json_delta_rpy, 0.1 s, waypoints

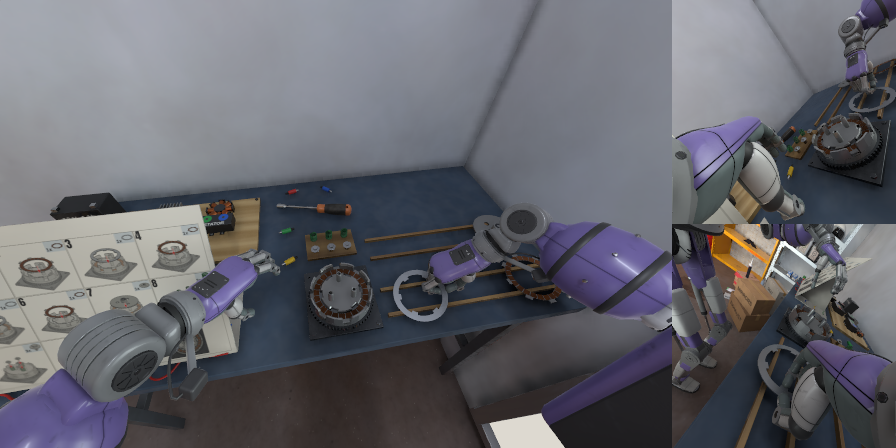R 332 -318 21, -1 -4 -100, 17 98 -4, 3, tips 18 33 106, 19 59 108, 6 43 67, -10 41 60. L 383 59 113, 28 -26 -92, -67 63 -39, 70, tips 15 -4 125, 21 -89 125, 4 -89 125, -12 -90 122. Base. Camera 132 -20 539, 65 -17 -74, -25 -97 0

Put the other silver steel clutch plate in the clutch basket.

{"right": {"position": {"x": 4.3, "y": 13.9, "z": 34.0}, "rotation": {"roll": 0.1, "pitch": -0.1, "yaw": 0.8}, "grip": 0.00, "thumb": {"thumb_x": 0.0, "thumb_y": 3.8, "thumb_z": -1.9}, "index": {"index_x": 0.0, "index_y": -5.9, "index_z": -2.9}, "middle": {"middle_x": 0.0, "middle_y": 1.0, "middle_z": -1.0}, "ring": {"ring_x": 0.0, "ring_y": 0.0, "ring_z": -0.1}}, "left": {"position": {"x": 0.0, "y": 0.2, "z": -0.3}, "thumb": {"thumb_x": 0.2, "thumb_y": -0.5, "thumb_z": 0.2}, "index": {"index_x": 0.0, "index_y": -0.5, "index_z": -0.2}, "middle": {"middle_x": 0.0, "middle_y": -0.9, "middle_z": 0.0}, "ring": {"ring_x": -0.1, "ring_y": -0.3, "ring_z": 0.0}}, "base": {"forward": -0.5, "left": 0.3, "turn_left": 0.0}}
